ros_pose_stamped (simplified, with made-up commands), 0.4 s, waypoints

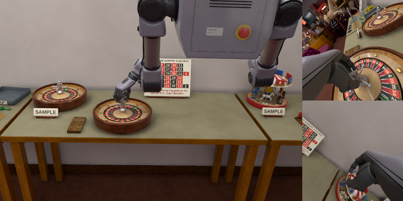R 532 -329 439, 15 -14 -98, 99 -3 16, 10, tips 15 29 124, 22 64 126, 5 44 74, -11 40 66, -27 38 59. L 449 364 131, 0 0 -100, 32 -95 0, 29, tips 15 -25 125, 22 -69 125, 5 -69 125, -11 -40 66, -27 -38 59. Base. Camera -889 249 764, 90 -3 -43, -2 -100 3
right_pose: {position: {x: 0.5323, y: -0.3294, z: 0.4389}, orientation: {x: 0.718, y: 0.688, z: 0.008, w: 0.102}}
right_gripper: {position: 0.0098}
right_thumb: {thumb_x: 0.0152, thumb_y: 0.0290, thumb_z: 0.1244}
right_index: {index_x: 0.0219, index_y: 0.0640, index_z: 0.1261}
right_middle: {middle_x: 0.0050, middle_y: 0.0437, middle_z: 0.0739}
right_ring: {ring_x: -0.0113, ring_y: 0.0401, ring_z: 0.0657}
right_little: {little_x: -0.0271, little_y: 0.0378, little_z: 0.0594}
left_pose: {position: {x: 0.4492, y: 0.3645, z: 0.1309}, orientation: {x: -0.987, y: -0.163, z: 0.000, w: 0.000}}
left_gripper: {position: 0.0293}
left_thumb: {thumb_x: 0.0150, thumb_y: -0.0246, thumb_z: 0.1247}
left_index: {index_x: 0.0224, index_y: -0.0687, index_z: 0.1252}
left_middle: {middle_x: 0.0050, middle_y: -0.0692, middle_z: 0.1252}
left_ring: {ring_x: -0.0113, ring_y: -0.0397, ring_z: 0.0658}
left_little: {little_x: -0.0271, little_y: -0.0377, little_z: 0.0591}
base: {forward: 0.0000, left: 0.0000, turn_left: 0.000}

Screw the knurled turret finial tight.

right_pose: {position: {x: 0.5323, y: -0.3294, z: 0.4390}, orientation: {x: 0.718, y: 0.688, z: 0.008, w: 0.102}}
left_pose: {position: {x: 0.4490, y: 0.3640, z: 0.1305}, orientation: {x: -0.987, y: -0.162, z: 0.001, w: 0.000}}
left_gripper: {position: 0.0172}
left_thumb: {thumb_x: 0.0151, thumb_y: -0.0322, thumb_z: 0.1248}
left_index: {index_x: 0.0224, index_y: -0.0637, index_z: 0.1252}
left_middle: {middle_x: 0.0050, middle_y: -0.0632, middle_z: 0.1252}
left_ring: {ring_x: -0.0115, ring_y: -0.0404, ring_z: 0.0649}
left_little: {little_x: -0.0271, little_y: -0.0377, little_z: 0.0589}
base: {forward: 0.0000, left: 0.0001, turn_left: 0.000}
